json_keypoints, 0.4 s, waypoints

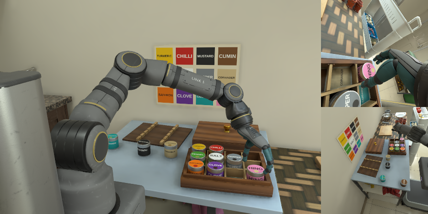R 353 -384 80, -1 1 -100, -64 -77 0, 67, tips 12 -1 105, 18 79 106, 3 78 105. Base. Camera -365 -323 478, 91 29 -30, 29 -95 -3
{"arm": {"points": [354.4, -384.6, 199.9, 381.0, -350.3, 79.8, 324.8, -417.0, 80.0], "thumb": [12.2, -1.5, 105.0], "index": [17.7, 78.6, 105.6], "middle": [2.9, 78.1, 105.5]}, "base": [0.0, 0.0, 0.000]}

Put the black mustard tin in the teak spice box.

{"arm": {"points": [396.6, -239.7, 213.0, 403.2, -195.6, 93.1, 386.5, -283.0, 93.0], "thumb": [12.6, -1.4, 105.0], "index": [17.6, 80.2, 105.5], "middle": [3.0, 79.7, 105.4]}, "base": [0.1, 0.0, 0.000]}
